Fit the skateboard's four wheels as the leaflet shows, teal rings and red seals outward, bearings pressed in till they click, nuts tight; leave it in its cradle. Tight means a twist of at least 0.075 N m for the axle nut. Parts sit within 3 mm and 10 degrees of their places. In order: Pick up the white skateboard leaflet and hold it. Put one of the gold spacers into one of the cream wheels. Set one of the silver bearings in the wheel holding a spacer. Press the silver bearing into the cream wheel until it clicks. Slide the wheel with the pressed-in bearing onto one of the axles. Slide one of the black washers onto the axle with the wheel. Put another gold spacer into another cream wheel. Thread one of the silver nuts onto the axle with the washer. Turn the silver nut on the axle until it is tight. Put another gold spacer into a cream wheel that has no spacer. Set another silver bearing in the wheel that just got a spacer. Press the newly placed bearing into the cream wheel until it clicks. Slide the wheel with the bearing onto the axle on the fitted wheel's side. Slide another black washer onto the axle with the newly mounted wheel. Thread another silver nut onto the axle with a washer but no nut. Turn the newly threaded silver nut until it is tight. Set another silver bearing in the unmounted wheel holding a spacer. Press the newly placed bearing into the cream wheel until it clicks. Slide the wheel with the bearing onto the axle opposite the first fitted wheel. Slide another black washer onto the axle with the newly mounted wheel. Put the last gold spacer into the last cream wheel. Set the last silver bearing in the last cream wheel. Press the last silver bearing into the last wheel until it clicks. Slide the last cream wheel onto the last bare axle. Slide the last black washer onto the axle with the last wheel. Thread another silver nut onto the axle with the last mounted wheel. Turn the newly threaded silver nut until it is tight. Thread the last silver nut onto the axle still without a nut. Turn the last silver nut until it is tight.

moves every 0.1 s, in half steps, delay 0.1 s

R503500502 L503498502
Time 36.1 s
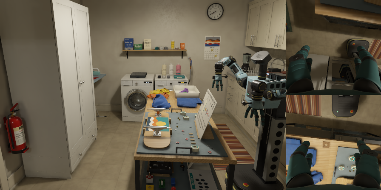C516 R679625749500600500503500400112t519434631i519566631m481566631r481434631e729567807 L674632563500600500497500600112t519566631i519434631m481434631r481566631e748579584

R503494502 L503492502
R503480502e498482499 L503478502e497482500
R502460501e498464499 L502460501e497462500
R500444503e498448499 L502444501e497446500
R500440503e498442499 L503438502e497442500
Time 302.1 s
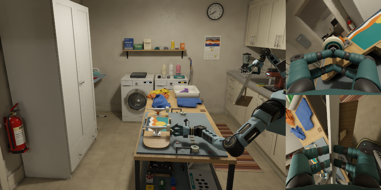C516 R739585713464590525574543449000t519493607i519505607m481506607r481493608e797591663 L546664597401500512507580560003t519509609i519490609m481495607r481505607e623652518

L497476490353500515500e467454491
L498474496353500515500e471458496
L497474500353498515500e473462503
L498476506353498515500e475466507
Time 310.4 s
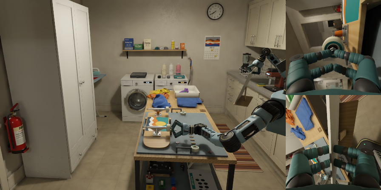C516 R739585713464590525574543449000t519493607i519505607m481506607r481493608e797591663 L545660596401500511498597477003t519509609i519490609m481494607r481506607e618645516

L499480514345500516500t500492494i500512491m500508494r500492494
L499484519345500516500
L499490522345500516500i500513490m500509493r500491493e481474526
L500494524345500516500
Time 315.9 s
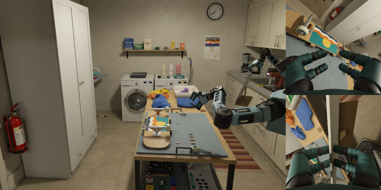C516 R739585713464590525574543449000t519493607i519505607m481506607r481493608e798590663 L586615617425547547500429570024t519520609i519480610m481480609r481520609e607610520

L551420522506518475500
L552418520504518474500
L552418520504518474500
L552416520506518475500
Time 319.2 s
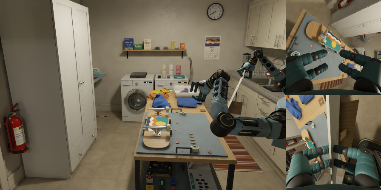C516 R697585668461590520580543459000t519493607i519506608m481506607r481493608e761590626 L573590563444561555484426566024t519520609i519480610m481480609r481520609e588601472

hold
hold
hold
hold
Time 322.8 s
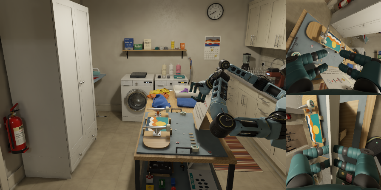C516 R623602641455589507588545486000t519493607i519506608m481506607r481493608e715587625 L573591563444561555484426566024t519520609i519480610m481480609r481520609e588601472

R504524498
R504536498
R503538500500500500500
R502540497
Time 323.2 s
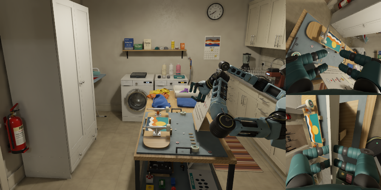C516 R623606641455589507588545486000t519493607i519506608m481506608r481493608e716590626 L573591563444561555484426566024t519520609i519480610m481480609r481520609e588601472

R504540498
R504540498500500500500
R504540498t500509492i500486489
R504536498500500497500
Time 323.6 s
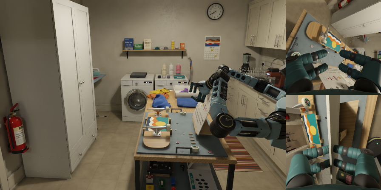C516 R623613641456589507588545486000t519493607i519506608m481506607r481493608e718593627 L573591563444561555484426566024t519520609i519480610m481480609r481520609e588601472

R504530498499500494500
R504522498499500492500
R504514498498500489500
R502508497498500489500
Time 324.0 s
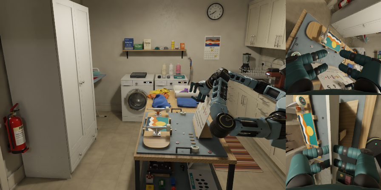C516 R623618641458591507589542486000t519493607i519505608m481506607r481493608e718594627 L573591563444561555484426566024t519520609i519480610m481480609r481520609e588601472

R502506497498500489500
R504506498500500490500
R503506500499500492500
hold
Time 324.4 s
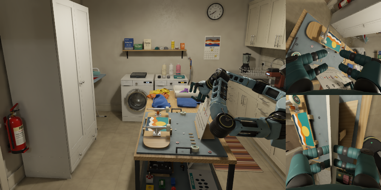C516 R623620641464593506592536485000t519493607i519505608m481506607r481493608e715594626 L573591563444561555484426566024t519520609i519480610m481480609r481520609e588601472

R503504500500500497500
hold
hold
R500498500
hold
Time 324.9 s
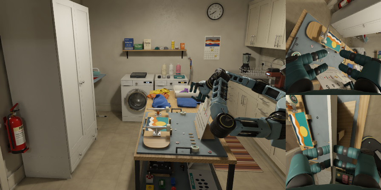C516 R624620641467594505593534485000t519493607i519505607m481506607r481493608e713594626 L573590562444561555484426566024t519520609i519480610m481480609r481520609e588601472

hold
R503498500
hold
hold
hold
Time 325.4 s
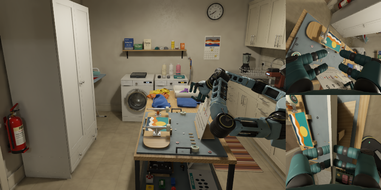C516 R623620641467594505593534485000t519493607i519505607m481506607r481493608e713593626 L573591562444561555484426566024t519520609i519480610m481480609r481520609e588601472

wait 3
Rt500505495i500492493m500492494r500510490 L511516498496498495500
Rt500501499i500499499m500499499r500501498 L520538497493496490500
Rt500498500i500502500m500503500r500497500 L532570496487494483500
R503496500t500496500i500504500m500504500r500496500 L541594495482492477500
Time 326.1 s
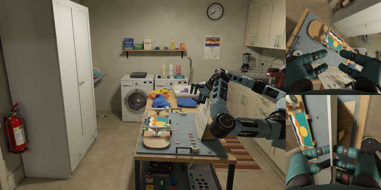C516 R623620641467594505593534485000t519491607i519507608m481507608r481491608e713593626 L575596562446566552480429568024t519520609i519480610m481480609r481520609e588602472

R507484497t500492500i500509500m500509500r500492500 L549614493478492472500
R515470496t500484500i500518500m500517500r500485500 L553628491475490467500
R521450495t500489501i500519500m500514501r500488501 L556636491474490464500
R528438495502502501500t500493501i500512500m500509501 L559638491473488463500
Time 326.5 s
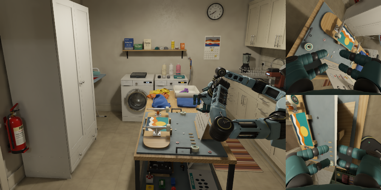C516 R624618641467594505593534485021t519480608i519518608m481518608r481482608e714593626 L582613561454578542467441574024t519520609i519480610m481480609r481520609e587606473

R535432496505504504500t500499501i500503501m500504501 L559638491474488464500
R541434498511508508500i500499501 L559638491473488466500
R556438501520512517500m500500501 L559640491474490464500
R568442505530518527500m500499500 L559640491473490463500
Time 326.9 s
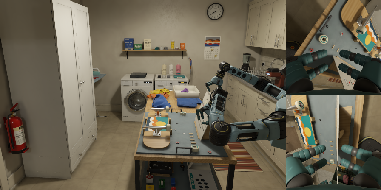C516 R631606641463592512591539484030t519477609i519524609m481524609r481477609e720588627 L592639559470592525451463579024t519520609i519480610m481480609r481520609e588615477

R581444507537524534500 L557638492473490463500
R589444507541528539500 L557636492473490466500
R587446506541528539500 L553628491476490468500
R580450506539526535500 L547616492478490472500e510542517
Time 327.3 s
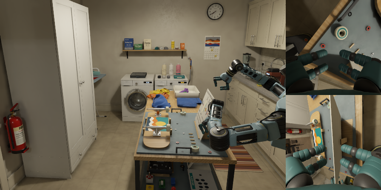C516 R644596643449577538578560482030t519477609i519523609m481523609r481477609e739589629 L602662558488599509441486579024t519520609i519480610m481480609r481520609e589624480

R564458504533520529500 L537592492485492477500
R548468502524516522500 L527568493487494483500
R529480501515510513500 L515538496
L508518499
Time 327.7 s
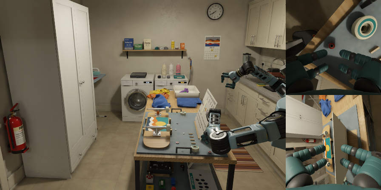C516 R652590644443562554567573486030t519477609i519523609m481523609r481477609e750591629 L607675557499600500437499578024t519520609i519480610m481480609r481520609e590628482

hold
L501500498501500498500
hold
hold
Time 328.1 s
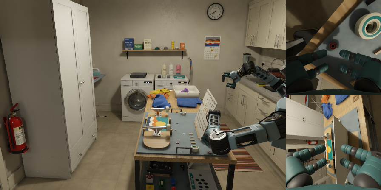C516 R653590644444561556566574486030t519477609i519523609m481523609r481477609e751591629 L608676557500600500437500578024t519520609i519480610m481480609r481520609e591629482

hold
L503510500t500499500i500501500m500501500r500499500
L506522499
L507536500
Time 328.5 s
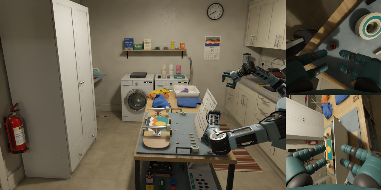C516 R653590644444561555566574486030t519477609i519523609m481523609r481477609e750591629 L608677557500600500437500578023t519519609i519480609m481480609r481520609e591629482

L506542499
L506540499
L503534500
L502522497
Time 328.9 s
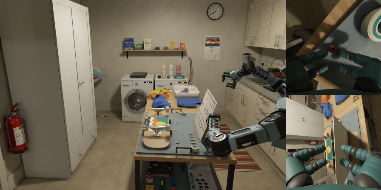C516 R653590644444561555566574486030t519477609i519523609m481523609r481477609e750591629 L609684557500600500437500578022t519519609i519481609m481481609r481519609e592632482

hold
hold
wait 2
L500498500499500502500t500495500i500505500m500505500r500495500
hold
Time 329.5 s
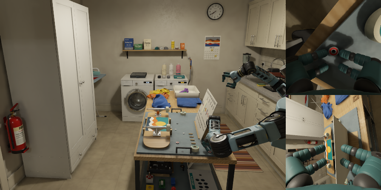C516 R653590644444561555566574486030t519477609i519523609m481523609r481477609e750591629 L608686557500600500437500578022t519519609i519481609m481481609r481519609e592632482

Lt500495500i500505500r500495500
L503500500t500495500i500505500m500505500r500495500
Lt500499500i500500499m500505501r500495500
Li500500499m500505500r500495500
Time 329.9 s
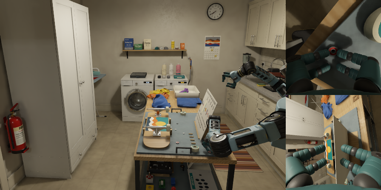C516 R653590644444561555566574486030t519477609i519523609m481523609r481477609e750591629 L608685557500600500437500578013t519514610i519485610m481486609r481514609e592632482

Lm500505500r500495500
Lt500501500m500505500r500495500
L501500498m500505500r500495500
Lt500499500i500501500m500500499r500499500
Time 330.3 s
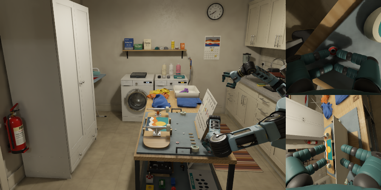C516 R653590644444561555566574486030t519477609i519523609m481523609r481477609e750591629 L608685557499600500437500578012t519513609i519485609m481492609r481508609e592632483

L501498498t500497498i500504498m500502497r500497497
Lt500495497i500507496m500505495r500495495
Lt500494496i500508495m500507494r500493494
L501496498m500506496
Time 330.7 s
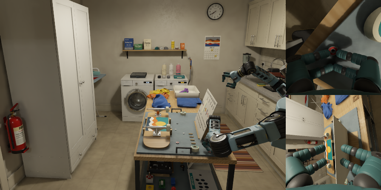C516 R653590644444561555566574486030t519477609i519523609m481523609r481477609e750591629 L609685557500600500437500578011t519513608i519486609m481494607r481506608e592632483

Lt500495497
Lr500495496
hold
L500494497
L495480494500498500500
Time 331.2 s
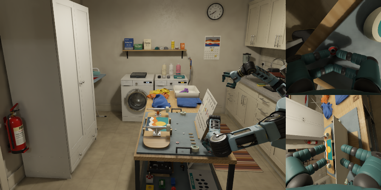C516 R653590644444561555566574486030t519477609i519523609m481523609r481477609e750591629 L609685557500600500437500578011t519513608i519486609m481494607r481505607e592632483

L485466487500494500500
L462462468500482500500
L435464446500472500500
L412468427500460500500
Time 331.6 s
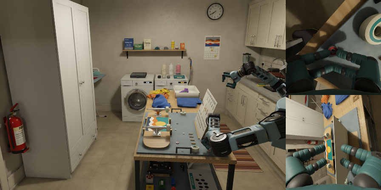C516 R653590644444561555566574486030t519477609i519523609m481523609r481477609e750591629 L605680554500600500433500574011t519513608i519486609m481494607r481505607e591629478

L397470414500454500500
L391472409500452500500
L386470408499450502500
L386470408499450502500
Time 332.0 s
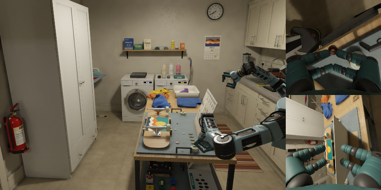C516 R653590644444561555566574486030t519477609i519523609m481523609r481477609e751591629 L588675541500600500416500555011t519513608i519486609m481494607r481505607e591624463

L386470408499450502500
L388470409499450502500
L388470409499450502500
L388470409499450502500
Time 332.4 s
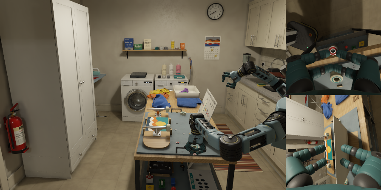C516 R653590644444561555566574486030t519477609i519523609m481523609r481477609e750591629 L569671527500600500404500529011t519513608i519486609m481494607r481505607e593618453

L389470408500450500500
L389470408499450502500
L387470406499450502500
L388470409499450502500e495486506
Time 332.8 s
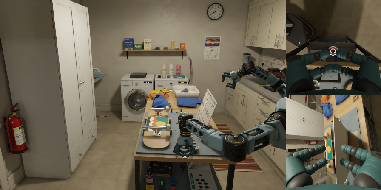C516 R653590644444561555566574486030t519477609i519523609m481523609r481477609e750591629 L553667514500600500400500504011t519513608i519486609m481494607r481505607e594616449

L390470410499450502500
L399472417499454502500
L409474427498460503500
L431480442498468503500
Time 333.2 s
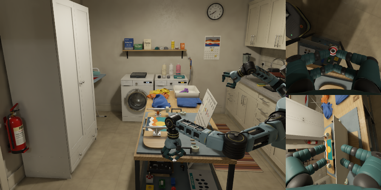C516 R653590644444561556566574486030t519477609i519523609m481523609r481477609e750591629 L532661498501600500404501474011t519513608i519486609m481494607r481505607e593614453

L450486459498476503500
L473492476
L488494489
hold
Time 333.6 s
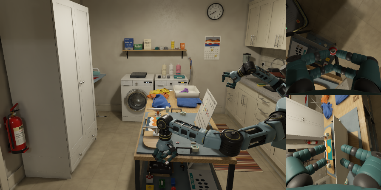C516 R653590644444561556566574486030t519477609i519523609m481523609r481477609e750591629 L524659491501600500408501461011t519513608i519486609m481494607r481505607e591614456

hold
hold
hold
hold
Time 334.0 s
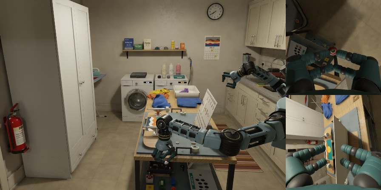C516 R653590644444561556566574486030t519477609i519523609m481523609r481477609e750591629 L523659491500600499408500461011t519513608i519486609m481494607r481505607e591614456

L505498504
hold
hold
hold
hold
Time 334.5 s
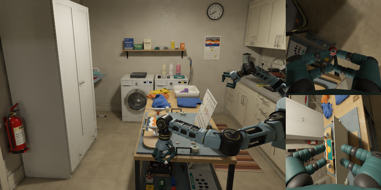C516 R653590644444561556566574486030t519477609i519523609m481523609r481477609e750591629 L524659491500600499408500461011t519513608i519486609m481494607r481505607e591614456

hold
B500503498
Li500509494 B499507494
B498511490
B497515488
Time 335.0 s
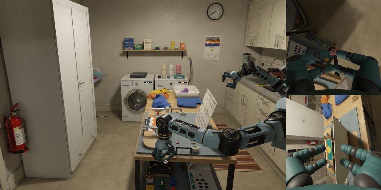C516 R654590643444561556566574485030t519477609i519523609m481523609r481477609e751591626 L522659492500600499407499463011t519513609i519486609m481494607r481505607e589614456

R502498497 B497519485
L501498498 B497523481
B497526478
B496530475
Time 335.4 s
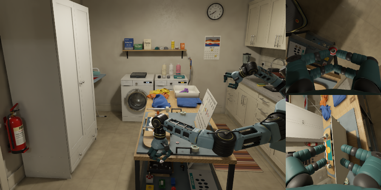C516 R655590639447561559565574482030t519477609i519523609m481523609r481477609e751591617 L516659495500600499405500467011t519513609i519486609m481494607r481505607e581614455

B496534472
B495538469
B495541466
B494544463
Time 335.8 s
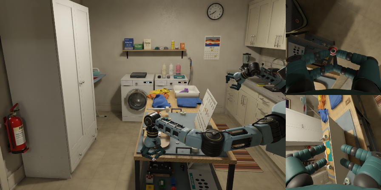C516 R657590631453561563563574476030t519477609i519523609m481523609r481477609e751591601 L506659499500600499403500476011t519513609i519486609m481494607r481505607e567614455

B494547460
B494550458
B494553456
L501500498 B494556454
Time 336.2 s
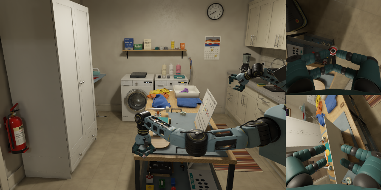C516 R659590622459561568560574470030t519477609i519523609m481523609r481477609e750591585 L495659507500600499401500486011t519513609i519486609m481494607r481505607e554614455

B494559452
B493561449
B493563447
B493565446
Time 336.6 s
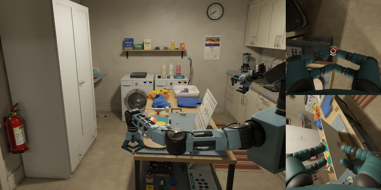C516 R660590607471561574555574460030t519477609i519523609m481523609r481477609e743591554 L480659520500600499400500502011t519513609i519486609m481494607r481505607e527614460

B493567445
B493569443
B493571441
B493572440
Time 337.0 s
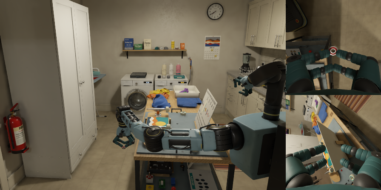C516 R658590592483561577548574452030t519477609i519523609m481523609r481477609e731591526 L466659535499600499402500518011t519513609i519486609m481494607r481505607e504614469

B493572440
B493573439
B492574439
B492575438
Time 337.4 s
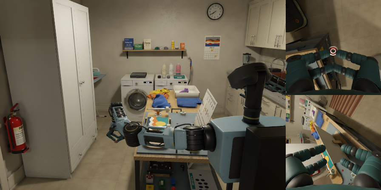C516 R654590577497561579539574445030t519477609i519523609m481523609r481477609e714591499 L455659554499600499406500535011t519513609i519486609m481494607r481505607e480614483

B492575438
B493575438
B493574439
B493574439
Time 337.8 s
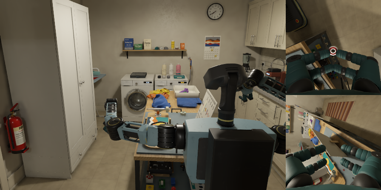C516 R646590562511561578528574439030t519477609i519523609m481523609r481477609e692591475 L446659575499600500414500551011t519513609i519486609m481494607r481505607e459614500

B493573439
B493572440
B493571441
B492570442
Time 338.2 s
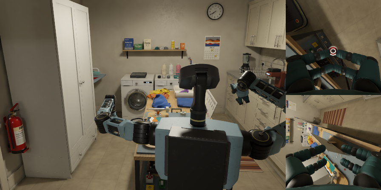C516 R638590551523561576519574435030t519477609i519523609m481523609r481477609e674591460 L443659594499600500423500563011t519513609i519486609m481494607r481505607e446614515

B493569443
B493567444
B493565446
B493562448
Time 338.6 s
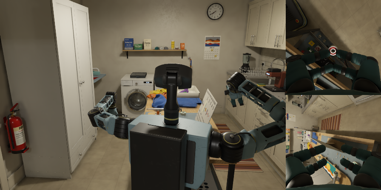C516 R628590541535561571508574433030t519477609i519523609m481523609r481477609e648591445 L442659615499600500434500575011t519513609i519486609m481494607r481505607e432614537

B493560450
B494558452
B494556454
B494553456
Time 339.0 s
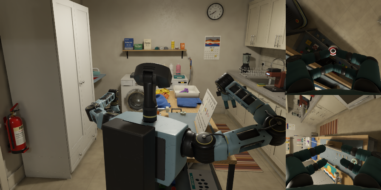C516 R616590532545561565497574433030t519477609i519523609m481523609r481477609e617591433 L444659634499600500447500584011t519513609i519486609m481494607r481505607e421614562

B494549459
B494546462
B495543464
B495540466
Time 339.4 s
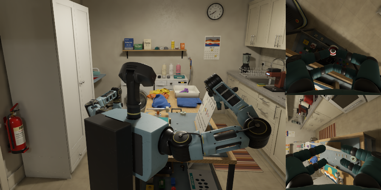C516 R607590527552561559490574433030t519477609i519523609m481523609r481477609e597591429 L448659648499600500456500590011t519513609i519486609m481494607r481505607e417614579

B495537470
B495533473
B496529476
B497525478
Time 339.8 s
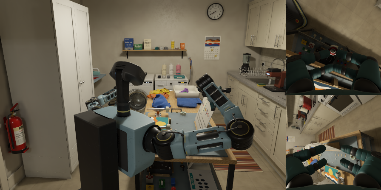C516 R600590525557561555484574434030t519477609i519523609m481523609r481477609e582591427 L451659658499600500464500593011t519513609i519486609m481494607r481505607e414614591

B497522482
B498518485
B498514489
B499510492
